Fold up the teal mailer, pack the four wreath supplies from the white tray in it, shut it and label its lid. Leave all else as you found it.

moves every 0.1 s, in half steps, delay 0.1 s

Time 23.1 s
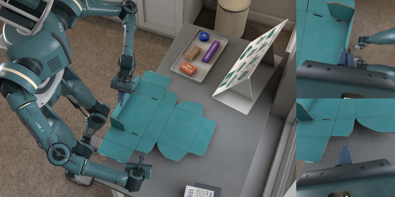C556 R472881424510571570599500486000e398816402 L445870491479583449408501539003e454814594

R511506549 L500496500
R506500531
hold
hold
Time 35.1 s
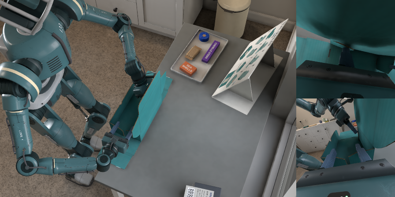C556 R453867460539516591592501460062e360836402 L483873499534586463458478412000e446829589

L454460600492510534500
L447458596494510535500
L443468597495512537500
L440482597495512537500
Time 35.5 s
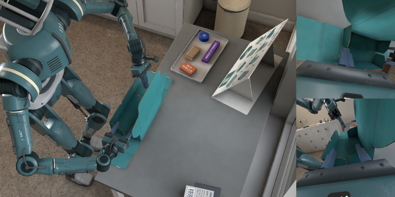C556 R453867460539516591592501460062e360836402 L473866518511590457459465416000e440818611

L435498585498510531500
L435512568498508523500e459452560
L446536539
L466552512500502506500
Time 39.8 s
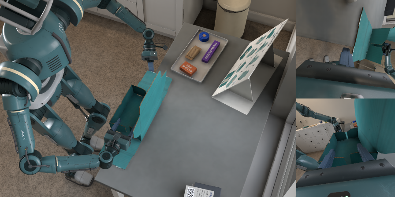C556 R455867464539515591592501461071e362837404 L480894549505562422472426439000e421822623

R500522497497502506500 L498502496500500500500
hold
L498500496
L498498493
L491484483
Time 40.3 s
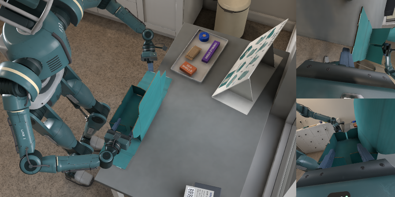C556 R456867464539515591592501461071e362838404 L480894549505562422472426439000e421822623

L484466473
L487452473e506466520
L492446476
L501444473
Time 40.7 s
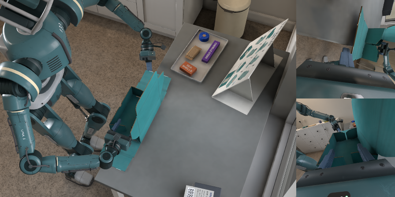C556 R456867463540516590592501460072e362838404 L478886545506562422472426439000e421816627

L506446467501500501540
L505444460506500497540
L500442453511500494540
L491444452521498490540
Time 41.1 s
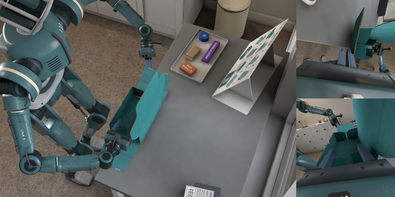C556 R456867463540516590591501460072e362838404 L479873537507565425470429436019e425811628

L479448450525496485500
L471458444527496484500
L472468443527496484500
L485482461515498490500
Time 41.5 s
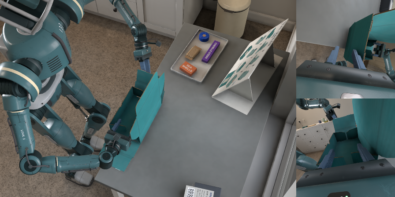C556 R456867463540516590591501460072e362837404 L475864528516576438465445424048e430809625

L495494479
hold
L501504493500498500500
hold
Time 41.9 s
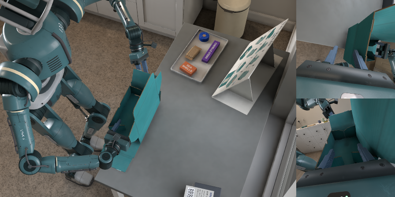C556 R456867463540516590591500459073e362837404 L474862525520578441464450422049e431810624

hold
L500510503497500503500
L500518511494498506500
R496524504 L500522517494496506500
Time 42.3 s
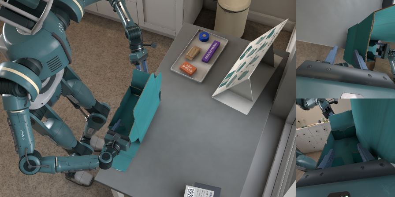C556 R456867463540516590591500459072e362837404 L474864526519577439465448422049e430809625

R499526501 L502520518493498504500
L502512513
L502504504499498501500
hold
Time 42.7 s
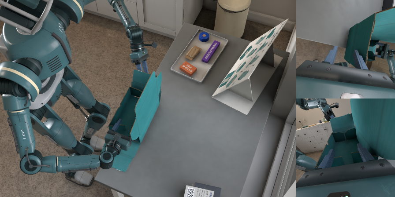C556 R456867464539516591592500460072e363838404 L473866528518576437466445424050e428808627

hold
R496522493499500507504
R494520489
R493520485
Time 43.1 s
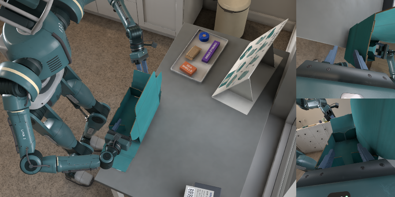C556 R456867463539515591592501461075e363838404 L473866528518576437467445423050e428808627

R494520483
R495522485 L501502499
hold
R498522493
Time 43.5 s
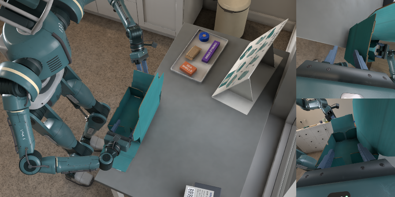C556 R455867462538515591592501461075e362837404 L473866528518576437467445423050e428808627

R498522493496502504500
hold
hold
R498524496 L494490489503500500500
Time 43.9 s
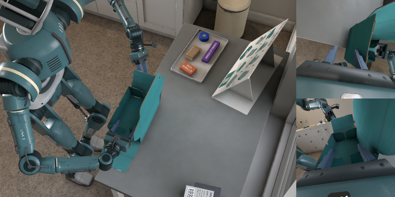C556 R455867462539515591592501461075e362837404 L473866528518576437467445423050e428808627

R498526496 L488480478506498497500
L487482468508498497500
L488488466507500498500
L494494477504500498500
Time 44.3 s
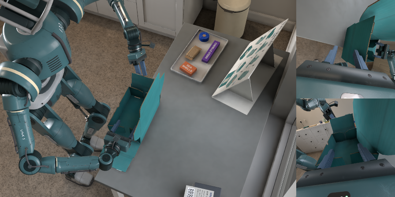C556 R455867462539515591592501461075e362837404 L471863523520578441467449421050e431812623

L498498490
hold
hold
hold
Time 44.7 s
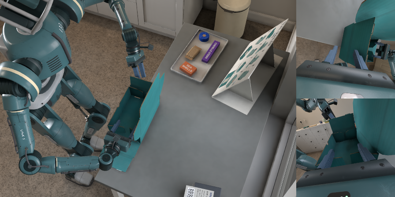C556 R455867462539515591592501461075e362837404 L470862521521579442466450420050e431813623

hold
L500518480
L498534459499500499500
L496536446503500497500
L497532445507498496500
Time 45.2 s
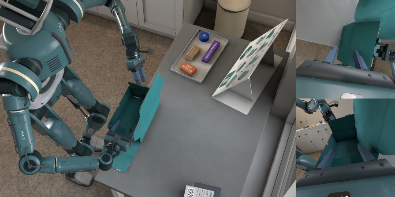C556 R455867462539515591592501460075e362837404 L469868513522579443466451420049e433819617

L502530446514498491500
L506528450522498485496
R497524497 L515536464538496478500
L526540481546496472500
